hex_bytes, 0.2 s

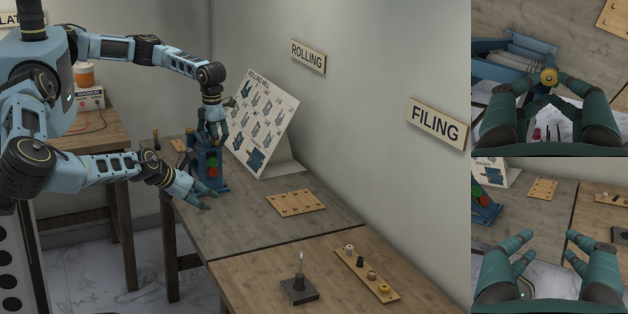R -87 705 1228, 61 64 47, 61 0 -79, 47, tips 19 -31 131, 19 32 131, -19 31 131, -19 -31 131. L -73 697 1550, 0 100 0, 63 0 -78, 20, tips 19 17 130, 19 -19 131, -19 -4 126, -19 5 127. Base. Camera 1681, 0 44 90, 100 0 0

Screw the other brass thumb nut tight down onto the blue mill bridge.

80080080080080080094C80080080080080080080080080080080080080A7C87FF7FC7FEB3BF3C800800800800800800800800800800800800800800800
